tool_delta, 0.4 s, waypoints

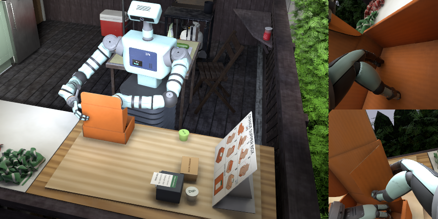R -363 1106 1549, 90 38 -21, -23 -1 -97, 32, tips 13 16 104, 18 61 105, 3 61 105. L -304 1240 1582, -1 100 -2, 79 2 61, 75, tips 13 4 104, 17 -83 105, 3 -83 105. Base. Camera 1263, 2 56 83, 100 -4 0

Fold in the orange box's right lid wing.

R500504501500500500480t500507499i500495500m500496500 L499501510498501500504t499501500i500500500m501495501 B500500500
